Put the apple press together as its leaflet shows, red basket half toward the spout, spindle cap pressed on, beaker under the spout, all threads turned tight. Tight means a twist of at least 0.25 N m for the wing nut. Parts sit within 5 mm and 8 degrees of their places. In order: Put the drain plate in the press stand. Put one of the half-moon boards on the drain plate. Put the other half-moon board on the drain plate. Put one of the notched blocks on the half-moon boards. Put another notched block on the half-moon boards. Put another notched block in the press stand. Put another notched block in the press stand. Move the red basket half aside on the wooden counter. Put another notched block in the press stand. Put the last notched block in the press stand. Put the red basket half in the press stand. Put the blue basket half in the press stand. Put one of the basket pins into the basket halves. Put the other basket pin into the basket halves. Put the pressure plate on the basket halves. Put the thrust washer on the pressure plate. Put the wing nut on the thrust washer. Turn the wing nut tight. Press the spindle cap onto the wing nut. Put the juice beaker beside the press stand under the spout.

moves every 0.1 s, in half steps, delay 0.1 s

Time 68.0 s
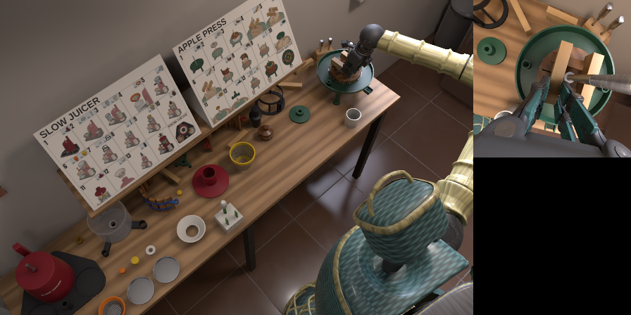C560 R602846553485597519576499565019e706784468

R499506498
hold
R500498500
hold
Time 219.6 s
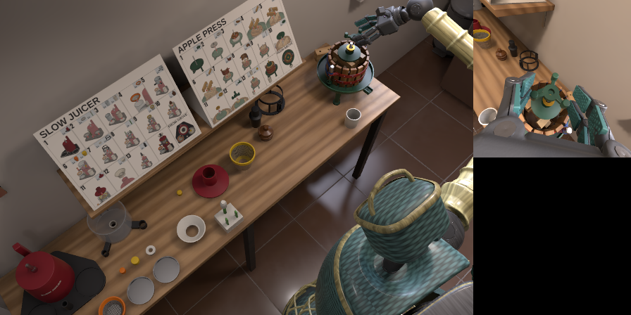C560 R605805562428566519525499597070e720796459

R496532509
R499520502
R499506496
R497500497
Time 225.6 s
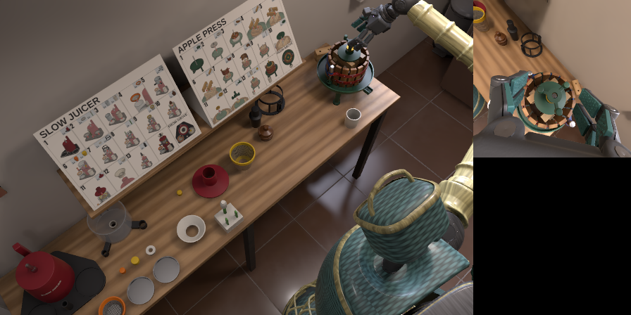C560 R602809562447584509517500598090e710788467

R496502501500452479500
R496502501502454479500
R496502501502454479500
R496502501504454478500e447486527
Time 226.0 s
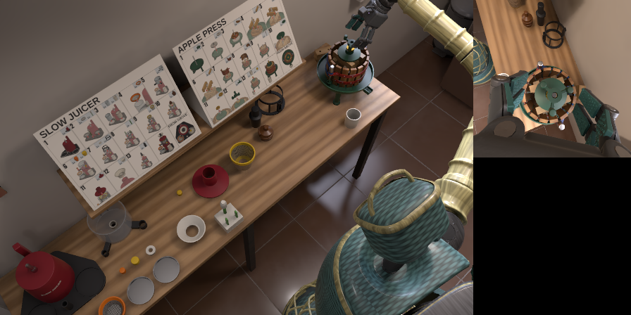C560 R601809562460591493481499598090e698783473

R496504501507454479500
R497504503507454481500
R499500502509454481500
R496500501512452482500
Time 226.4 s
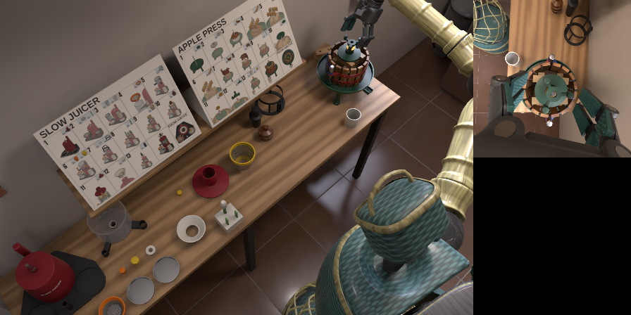C560 R601810563479597486444500583090e688780478

R497500503514452484500
R499502502514454484500e479492508
R497502503517454485500
R497502503517454487500
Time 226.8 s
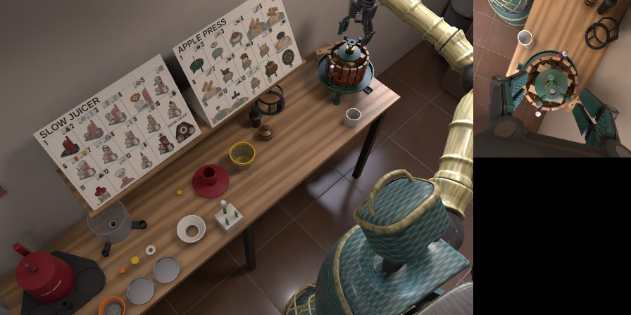C560 R601810564494600492418499557090e684777480

R497498503516456489500
R496500501514460492500
R499508502513472494500e508508498
R500520500508486498500
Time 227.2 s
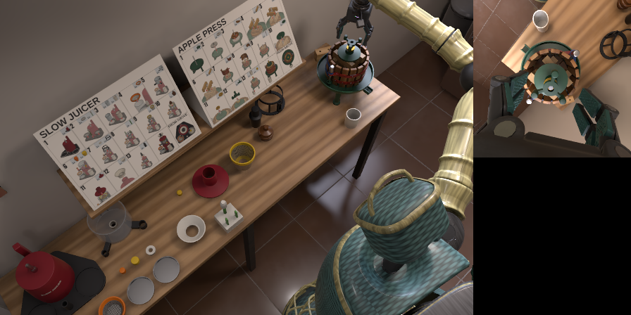C560 R600812564500600501406500534090e684777479

R500528500502494499500
R498528501
R498520499
R497506497500500500464
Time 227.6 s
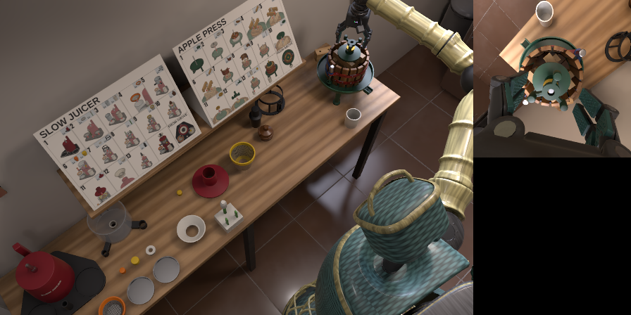C560 R600817565500600501405500532090e685779479

hold
hold
R498500499
hold
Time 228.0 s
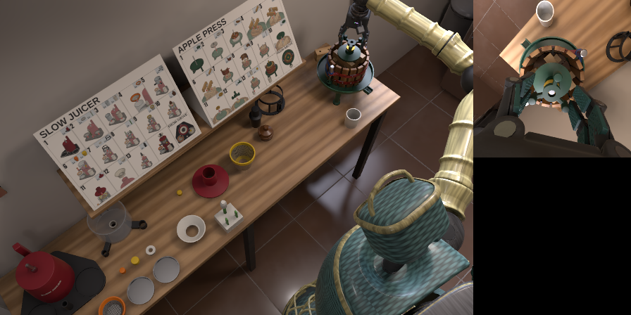C560 R601817564501600501405500532070e685779479

hold
R498500499501544502500
R498500499501588502500e500496500
R498502499499602502500
R497502497499602502500e502500499
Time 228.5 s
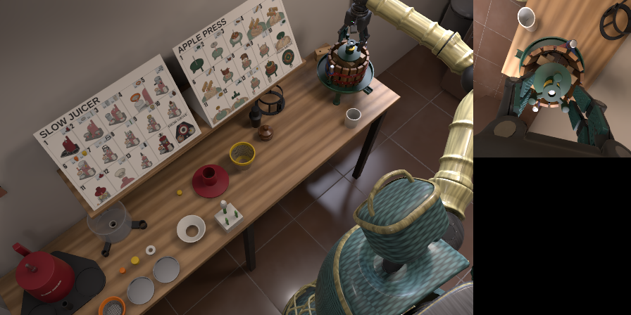C560 R601817565501600501434500575070e685777479

R499502496499604502500
R499502496499604502500e502498499
R499502496498602501500
R499502496498602501500e501496498
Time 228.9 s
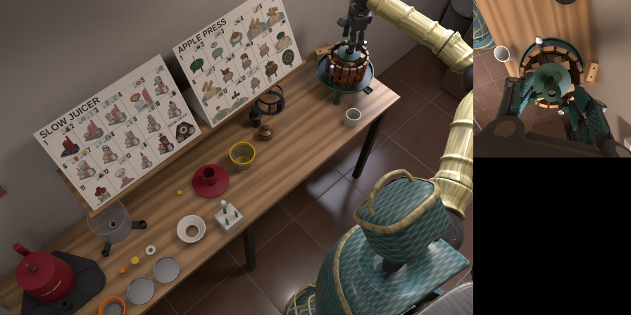C560 R601817565500600501507499600070e685776479

R499502496496604501500
R499502496497604503500e502498499
R499502496497602503500
R498502494495604504500e503498497
